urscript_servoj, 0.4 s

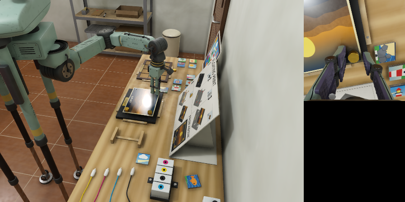R joints -63 90 80 111 -93 -99 162, 681 60 57, 0 0 -100, 51 86 0, 34. Torso joints 620. Base. Camera 562 -921 757, 7 78 -62, 100 -9 1
servoj([-1.0960, 1.5625, 1.3972, 1.9442, -1.6307, -1.7356, 2.8261])
rq_move(183)
set_torso([0.620])
set_base([0.000, 0.000, 0.0000])

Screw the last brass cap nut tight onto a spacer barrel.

servoj([-1.0949, 1.5716, 1.3852, 1.9355, -1.6422, -1.7436, 2.8062])
set_base([0.000, 0.000, -0.0002])
